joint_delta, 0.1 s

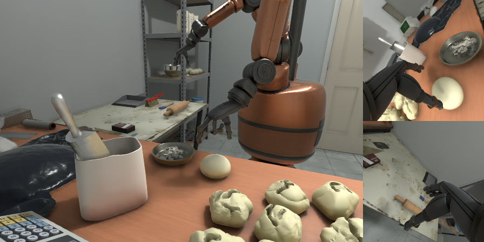R joints -43 46 -10 90 -55 36 73, 532 103 279, 0 0 -100, 100 0 0, 81, tips 13 -10 103, 18 89 104, 3 90 105, -11 90 102. L joints 113 25 18 120 121 27 -162, 62 626 110, 5 5 -100, -57 -82 -7, 81, tips 12 10 103, 20 -88 105, 5 -90 105, -9 -34 55. Torso joints 218. Camera -178 1150 341, 54 -79 -30, -83 -56 0

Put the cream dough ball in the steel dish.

R500500500501500500500500 L459524454497529520478500t500501500i500499499r500500500
